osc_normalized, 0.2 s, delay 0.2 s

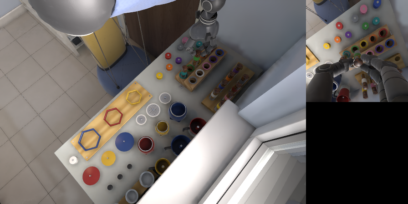R 671 23 965, 1 -1 -100, 61 79 0, 18, tips 0 -20 176, 15 20 178, -15 20 178. Base. Camera 866 -471 1655, -26 24 -94, 76 65 -4

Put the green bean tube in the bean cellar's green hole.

[-0.003, 0.000, -0.010, 0.000, 0.000, 0.000, 0.96, 0.000, 0.000, 0.000, 0.000, 0.000, 0.000, 0.000, 0.000, 0.000, 0.000, 0.000, 0.000]
